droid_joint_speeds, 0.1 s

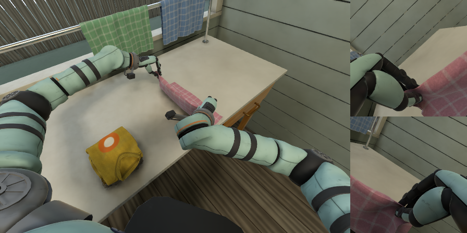R joints 64 14 -64 112 56 -152 166, 475 38 967, 49 13 -86, 81 -42 40, 0, tips 14 30 104, 17 43 105, 3 41 107. L joints 54 64 -42 80 118 -40 -20, 634 270 967, 26 -33 -91, -74 54 -41, 0, tips 13 -28 105, 19 -38 104, 3 -36 105. Torso joints 243. Base. Head 17 46. Camera 135 26 1361, 57 21 -80, 29 -95 -4

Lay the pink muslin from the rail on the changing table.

[-0.32, -0.27, -0.01, -0.04, -0.38, -0.08, -0.12, 1.00, 0.000, 0.000, 0.000, 0.000, 0.000, 0.000, 0.000, 0.000, 0.000, -0.22, 0.16, 0.04, 0.19, 0.02, 0.06, -0.06, 1.00, 0.000, 0.000, 0.000, 0.000, 0.000, 0.000, 0.000, 0.000, 0.000, -0.003, 0.000, 0.000, 0.00, 0.00, 0.00]
